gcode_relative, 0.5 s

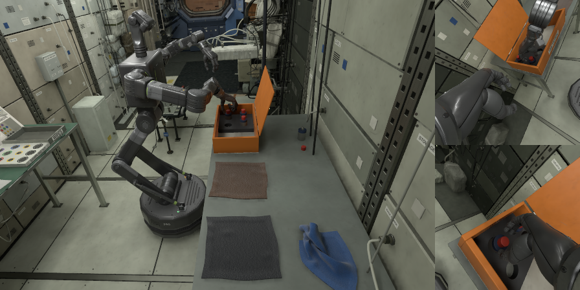R 461 59 85, 0 0 -100, 91 42 0, 43, tips 15 17 124, 24 75 125, 6 76 125, -10 40 66, -22 40 59. L 343 290 284, 0 1 -100, -82 58 1, 41, tips 15 -19 124, 24 -75 125, 6 -75 125, -10 -40 66, -22 -39 59. Base. Camera 538 -1416 797, -10 83 -55, 100 7 -7

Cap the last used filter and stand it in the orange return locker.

T1 G91 G1 X0.1 Y-2.9 Z49.9 A0.0 B0.0 C0.0 S43.7
T1 M100 (index) 0.0 1.2 0.0
T2 G91 G1 X0.0 Y0.0 Z0.0 A0.0 B0.0 C0.0 S41.5
